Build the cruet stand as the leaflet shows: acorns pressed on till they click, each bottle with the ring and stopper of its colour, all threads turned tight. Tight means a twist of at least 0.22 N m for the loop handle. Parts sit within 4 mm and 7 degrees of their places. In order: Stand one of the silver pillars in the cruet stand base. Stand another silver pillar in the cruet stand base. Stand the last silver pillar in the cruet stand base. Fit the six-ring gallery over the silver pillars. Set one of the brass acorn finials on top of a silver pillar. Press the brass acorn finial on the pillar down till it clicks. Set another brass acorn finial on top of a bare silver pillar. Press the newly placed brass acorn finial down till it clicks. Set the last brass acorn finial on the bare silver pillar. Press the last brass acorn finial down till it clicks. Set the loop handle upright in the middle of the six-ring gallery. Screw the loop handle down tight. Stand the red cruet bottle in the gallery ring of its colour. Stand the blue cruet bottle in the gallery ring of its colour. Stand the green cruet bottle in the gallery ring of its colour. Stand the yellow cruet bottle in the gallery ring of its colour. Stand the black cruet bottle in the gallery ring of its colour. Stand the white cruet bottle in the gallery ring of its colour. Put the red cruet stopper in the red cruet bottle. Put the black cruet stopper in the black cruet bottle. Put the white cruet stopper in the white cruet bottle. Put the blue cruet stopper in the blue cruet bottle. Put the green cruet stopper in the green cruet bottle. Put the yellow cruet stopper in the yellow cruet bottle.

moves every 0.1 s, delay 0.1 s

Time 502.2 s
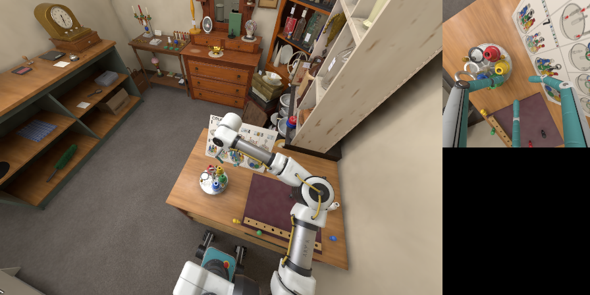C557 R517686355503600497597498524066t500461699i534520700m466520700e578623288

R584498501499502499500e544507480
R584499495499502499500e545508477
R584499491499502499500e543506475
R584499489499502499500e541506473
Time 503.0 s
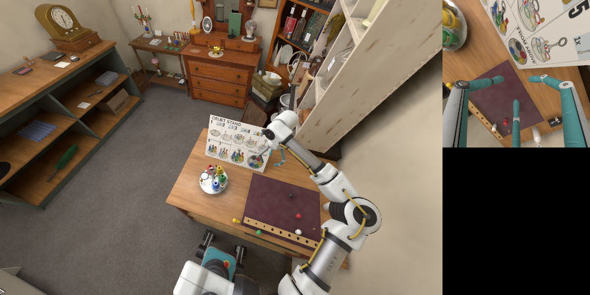C557 R577686352504600494598497520066t500461699i534520700m466520700e605628271

R583500484499502499500e526507475
R583501483499503498500e522506478
R582503483499502498500e520509480
R583507483499502498500e517510484
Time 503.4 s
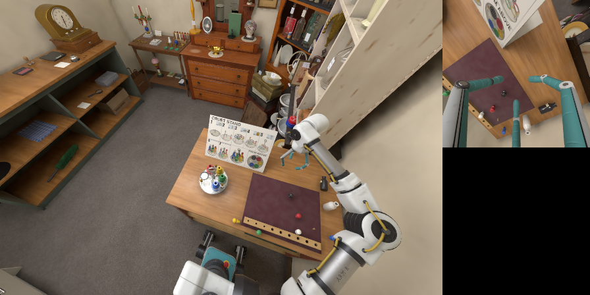C557 R602686348504600493598497518066t500461699i534520700m466520700e614630262

R582509484499502499500
R581514484499502498500
R580519483499502498500
R577527484
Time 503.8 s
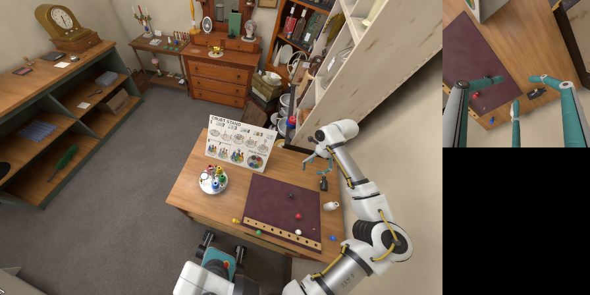C557 R633691342505599491599496515066t500461699i534520700m466520700e618634258

R572533485499502499500e503518503
R561542487
R547550490499501498500
R531552493
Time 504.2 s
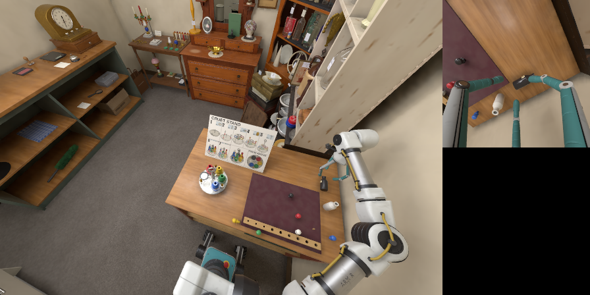C557 R655704338505599490599496513066t500461699i534520700m466520700e619641258

R516546496
R506532498500501499500
R500516498
hold
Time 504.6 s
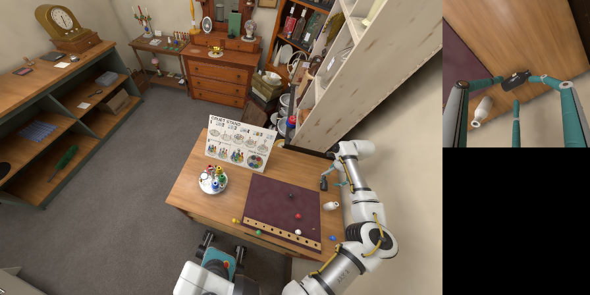C557 R659717337506599489599495513066t500461699i534520700m466520700e620647258

R498500499
hold
hold
R502501503501500503500
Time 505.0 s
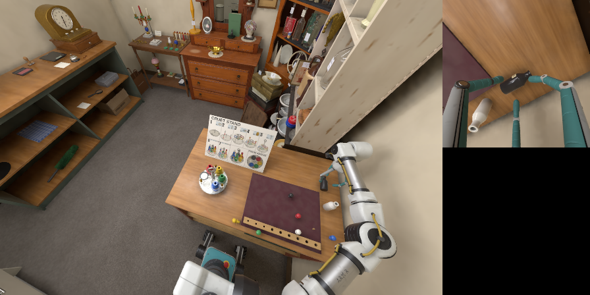C557 R659718337506599489599495513066t500461699i534520700m466520700e620647258

R507504507501500506500
R511507510501500509500
R507510508501500508500
R502513503
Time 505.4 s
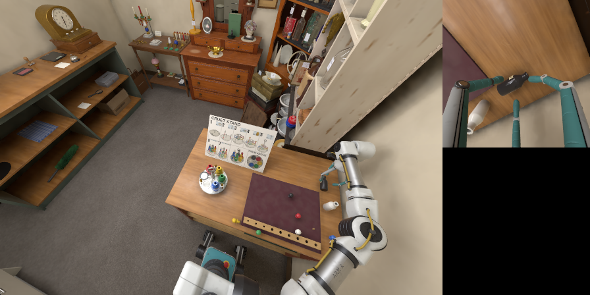C557 R662720340499599490599502513066t500461699i534520700m466520700e611650270

R498515498
R498515496
R497514497
R497512497
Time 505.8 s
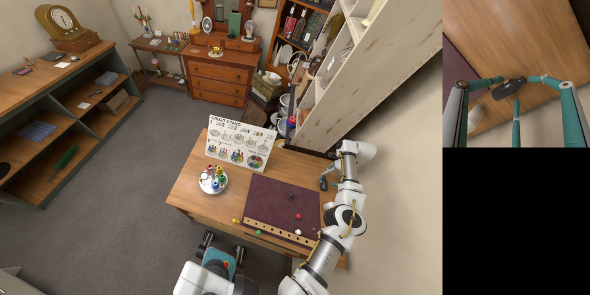C557 R663725340496599490599505512066t500461699i534520700m466520700e610653272

R496508497
hold
hold
hold
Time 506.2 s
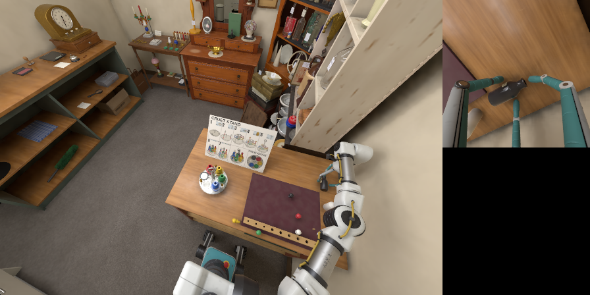C557 R663728340496599490599505513066t500461699i534520700m466520700e610655272

R496499497
hold
hold
hold
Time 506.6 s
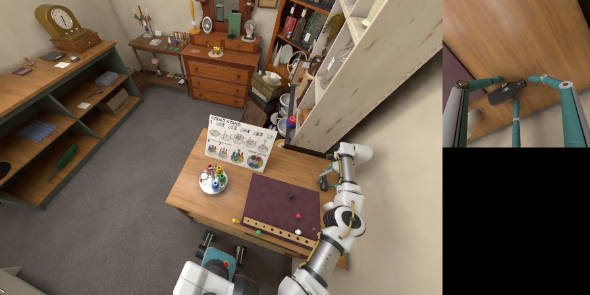C557 R663728340496599490599505512066t500461699i534520700m466520700e610655272

R495498496
R494498496
hold
hold
hold
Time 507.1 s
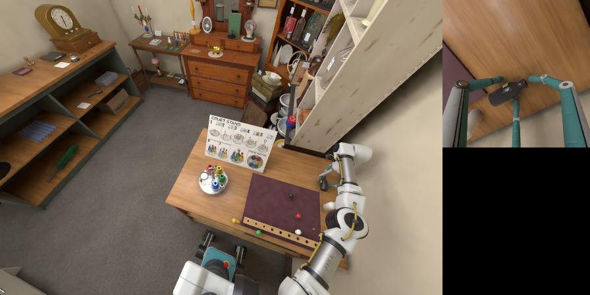C557 R662728340496599490599505512066t500461699i534520700m466520700e612654270

R496498497
hold
hold
hold
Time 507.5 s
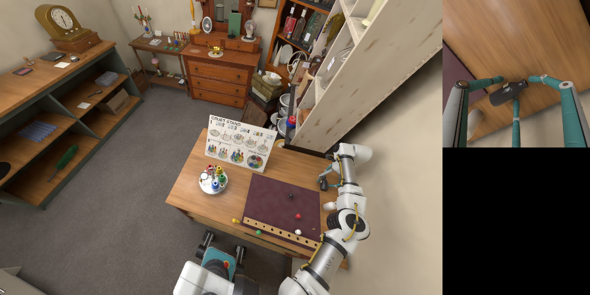C557 R662728340496599490599505512066t500461699i534520700m466520700e612654269

Rt500511501m511493500
hold
Rt500511500m510494500
Rt500506500
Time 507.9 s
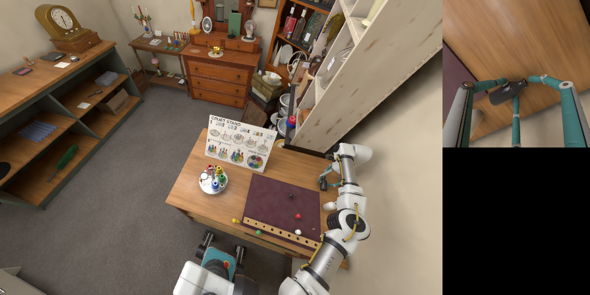C557 R662728340496599490599505512051t500471700i534520700m476514700e612654269

Rt500509499m506496499
Rt500512498m509494498
Rt500513497m511490497
Rt500512496m512487496
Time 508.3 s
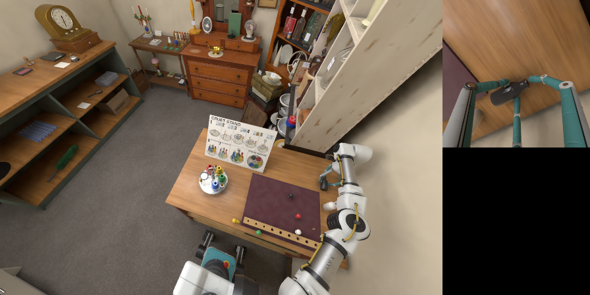C557 R662728340496599490599505512048t500476700i534520700m477517700e612654269

Rm511484496
Rt500509497m509481496
hold
hold
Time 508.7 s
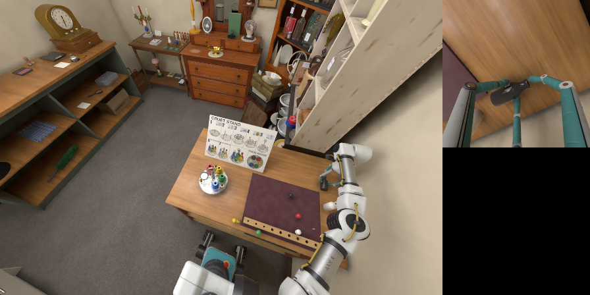C557 R662728340496599490599505512049t500475699i534520700m474514701e612654269

hold
hold
R497494497
R497490497
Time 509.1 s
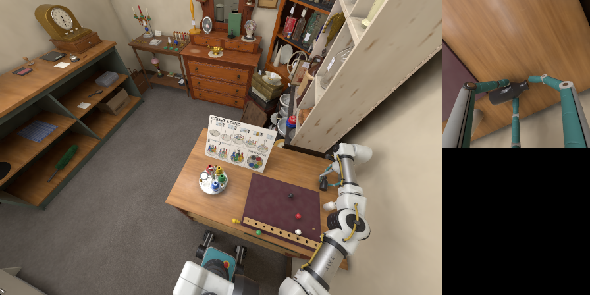C557 R662728340496599490599505512049t500475699i534520700m474514701e612654269

R497486497
R497485497
R497488497
hold
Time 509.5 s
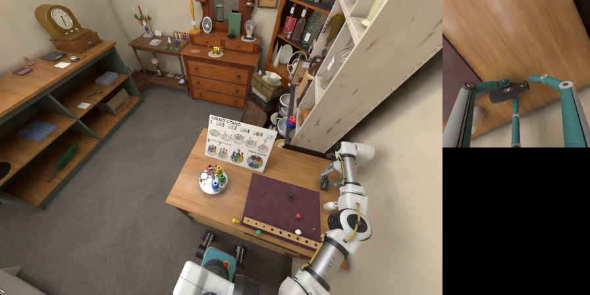C557 R662724340496599490599505512049t500475699i534520700m474514701e612653269

hold
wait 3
R496487497
R492477498501498502500e494490504
R476473501506490509500e507486492
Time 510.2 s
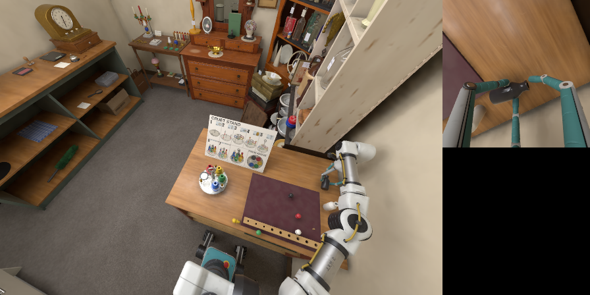C557 R662723340496599490599505512049t500475699i534520700m474514701e612651269

R458476503511480517500
R443483505518470525500
R436487507524464529500
R434491508529462531500
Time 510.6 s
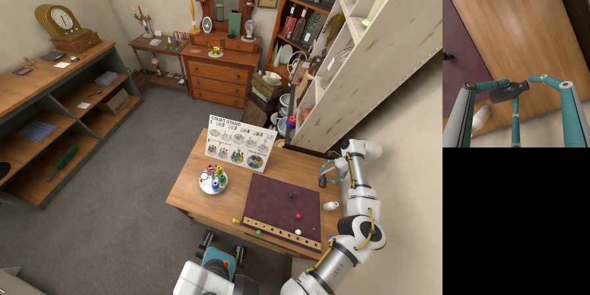C557 R645715343474597503588522542049t500475699i534520700m473514701e620649259

R434493508533462530500
R436495508538464529500e515529473
R436496508541466527500
R436497509545470525500
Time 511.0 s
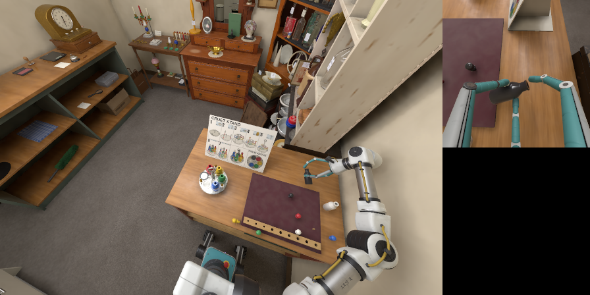C557 R624713347444581518558523579050t500475699i534520700m473514701e626657248

R434498510547473524500
R432500511550477522500
R430502511551481521500e498550487
R434504510546486517500
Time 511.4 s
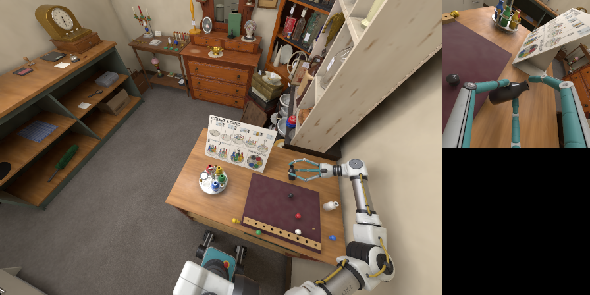C557 R598711352416544532526480595050t500475699i534520700m473513701e628672241

R444507509537491514500
R462510506524496509500e490538500
R479513503513498505500e491530502
R491509500e494518503
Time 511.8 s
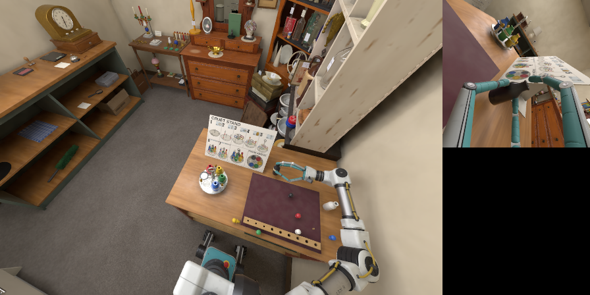C557 R583712355409522536523453585050t500475699i534520700m473513701e626685240

R497504499e496509503
hold
hold
hold
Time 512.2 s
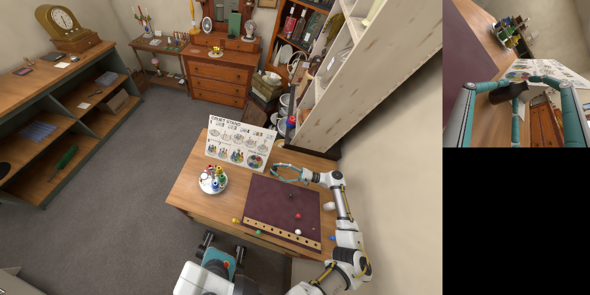C557 R582714355409520536523451584050t500475699i534520700m473513701e625687240

R498503501
R498507501
R498509502500500499500
R498508501
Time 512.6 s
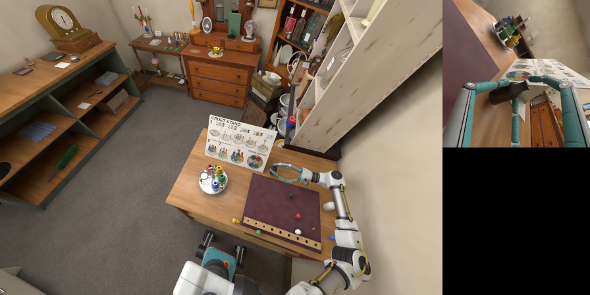C557 R582716355409520536523451584050t500475699i534520700m473513701e625687240

R499506497
R500504493
R501502493
hold
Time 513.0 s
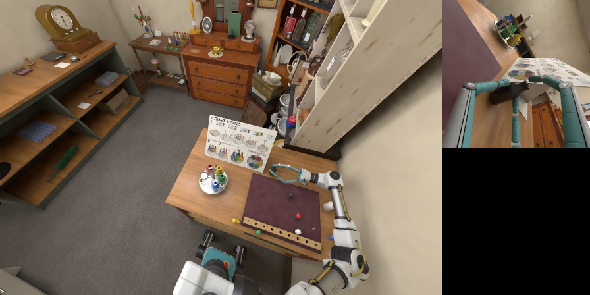C557 R583718355409521536522451584049t500475699i534520700m474514701e625688239

hold
hold
Rt500500501m503498499
Rt500500501m501499500
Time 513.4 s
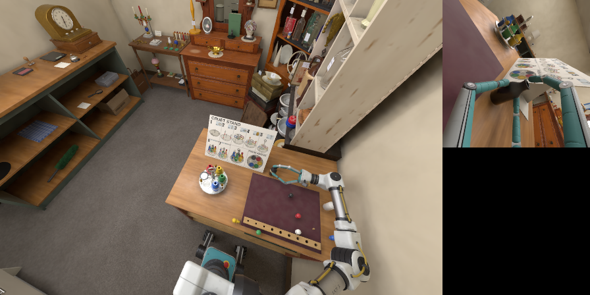C557 R583718354409521536522451584049t500475699i534520700m475515701e625688239

Rt500500499m499500500
Rt500500499i501501500m498500500
Rt500499499i502501500m498500500
Rt500498500i503502500m497500500
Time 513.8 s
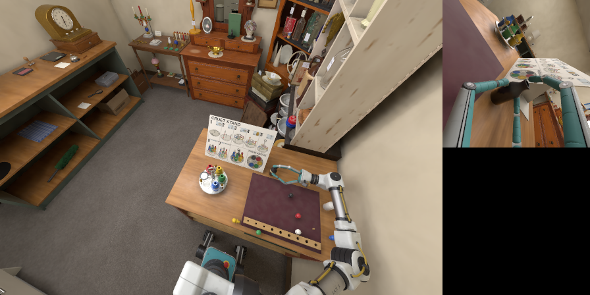C557 R583718354409521536522451584053t500473699i534520700m473516701e625688239

R499498499t500493500i506503500m494502500
Rt500487500i507504500m492504499
Rt500490500i504502500
Ri501500500m497502499
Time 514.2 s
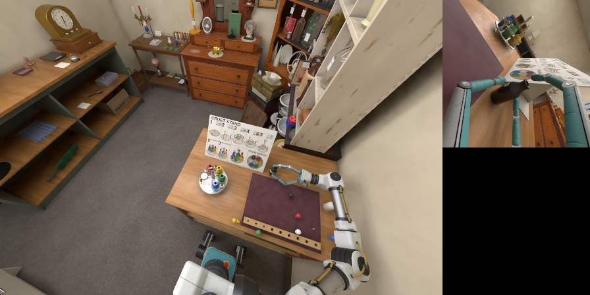C557 R583718354409521536522451584071t500461699i541524700m466520700e625688239

Ri498499500
Ri497498500
R498496499499500498500i496498500
R497490500496500490500i496498500
R496484501492500479500i496498500
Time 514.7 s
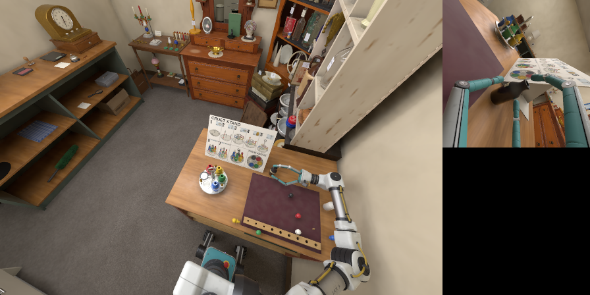C557 R583718354409522536522451585069t500461699i538522700m465520700e625687239

R493480502487500466500e511454504
R491480502483500457500e507445514
R489482504480500450500e499441528
R488484505478500446500
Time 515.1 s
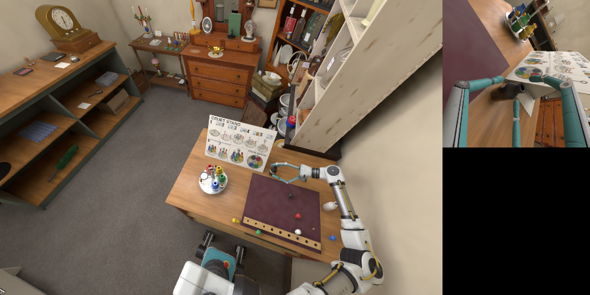C557 R581715354429565527501462593067t500461699i535520700m465520700e628671242

R488488506479501446500
R489490506480501448500
R491493505483501454500
R492495503486501462500e464469550
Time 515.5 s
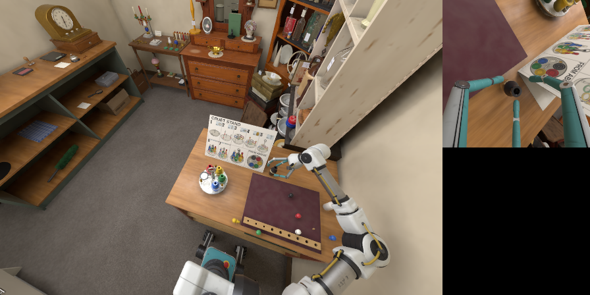C557 R581714355472596510487486598067t500461699i535520700m465520700e620655260

R495497502491500475500
R498498500495500487500
R500498499
hold
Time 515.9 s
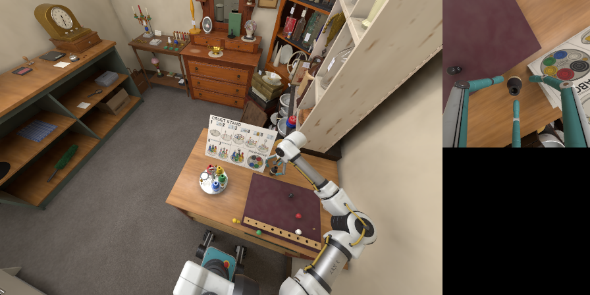C557 R583714355501600500486500599067t500461699i535520700m465520700e614650268

hold
hold
Rt500505500i496497500m504497500
hold
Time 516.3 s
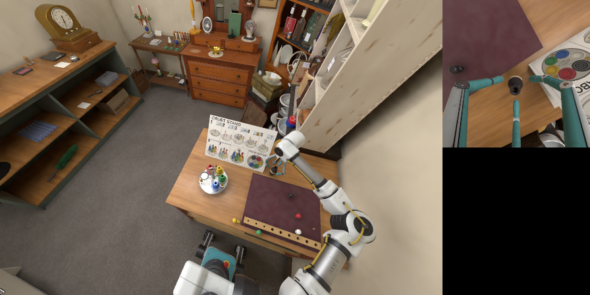C557 R583714355500600500486500599065t500462699i534520700m466520700e614650268

Rt500505500i496497500m505497500
Rt500504500i495498500m505498500
Rt500504500i495498500m505498500
Rt500504500i495498500m505497500
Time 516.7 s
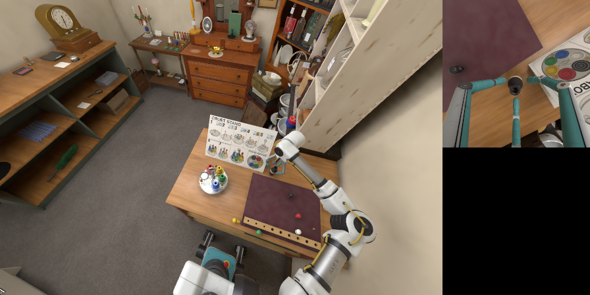C557 R583714355500600500486500599050t500469699i527516700m473516700e614650268

Rt500504500i495497500m505497500
Rt500504500i495497500m505497500
Rt500504500i495497500m505497500
Rt500504500i495497500m505497500
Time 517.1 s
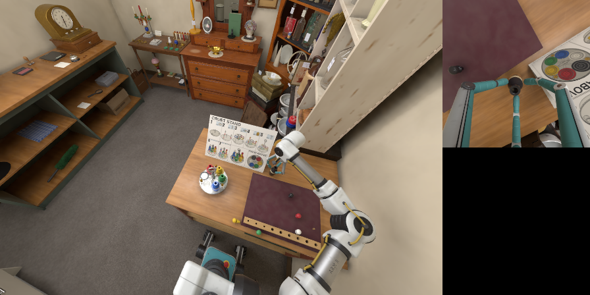C557 R583714355500600500486500599036t500474699i521512700m479512700e613650268

Rt500504500i495497500m505497500
Rt500504500i496497500m505497500
Rt500504500i496497500m505497500
Rt500504500i495497500m505497500
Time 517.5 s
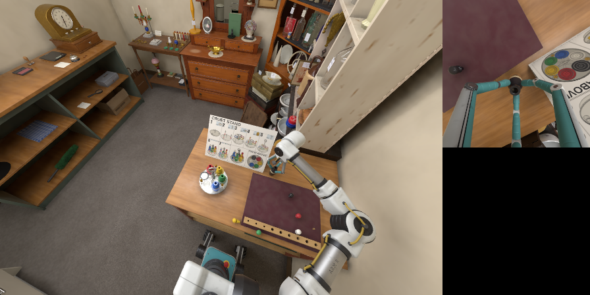C557 R583714355500600500486500599025t500479699i516509700m485509700e613650268

Rt500504500i495497500m505497500
Rt500504500i495497500m500499500
Rt500499500i499500499m499500499
Rt500507498i491495496m511494496
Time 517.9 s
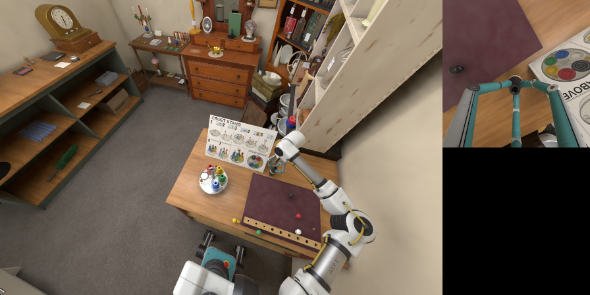C557 R583714355500600500486500599020t500481700i512507700m486508700e614650268

Rt500513495i484490493m520489492
Ri485491494m517490494
R498490499t500514495i482490493m517489493
R498476499t500513496
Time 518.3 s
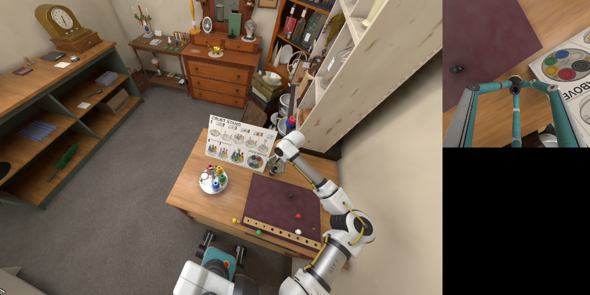C557 R583714355500600500486500599016t500483698i511506699m489507699e614650268

R494458500500501500500i483490493
R486445502500502500500
R473442505500503500500t500515495i481488491m520487491
R457448508500504500500t500517494i478487490m523485490e475473520
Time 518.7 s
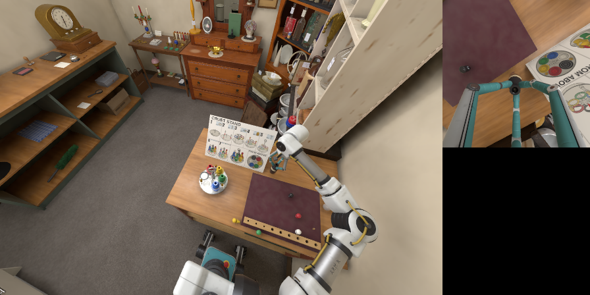C557 R578696356500600500488500599015t500483698i510506699m488507699e610643271

R444453510500504500500t500519493i476486488m525484488e469473523
R435456511500504499500e461462524
R431455512500504500500e455461525
R429455513500505500500i477485489e450462524
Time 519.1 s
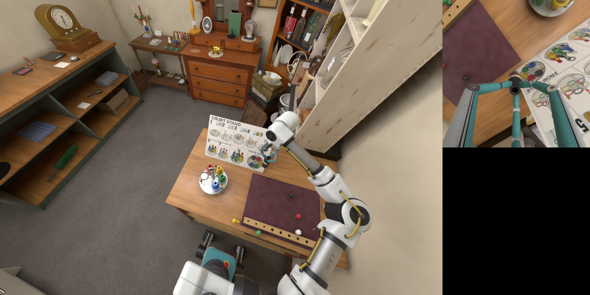C557 R560683359500600500492500600015t500484698i510506699m488507699e598631278

R433458512501504500500e452474523
R441463511501504500500e453476520
R454471507e462478513
R469479505e472481506
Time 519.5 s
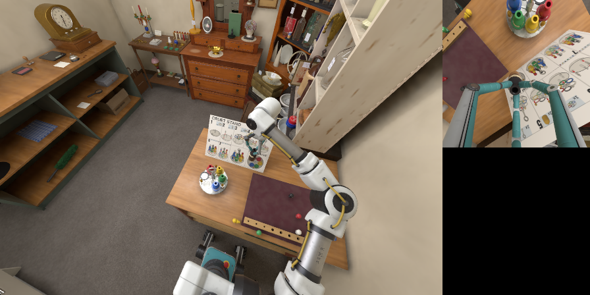C557 R540671363500600500497500600015t500484698i510506699m489507699e583621284

R481487502e482488504
Re491493501
Rt500518494m525483488
hold
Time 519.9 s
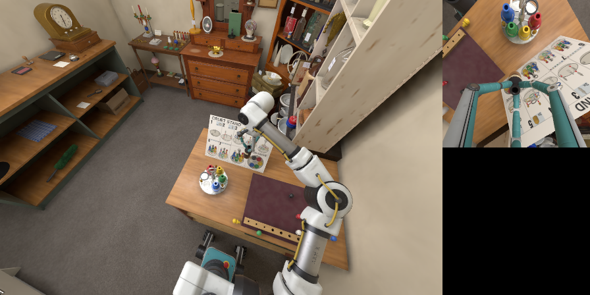C557 R536668363500600500497500600015t500483698i510506699m489507699e579617284

hold
hold
hold
hold
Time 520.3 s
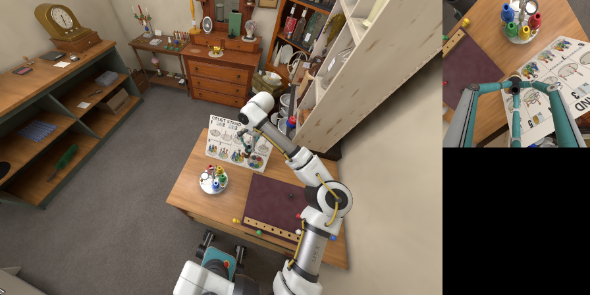C557 R536668364500600500497500600015t500483698i510506699m488507699e579618285

R482500501500501500500
R465502504
R441505508500502500500
R427506511500503499500m524482488
R418508512500504499500e433503520
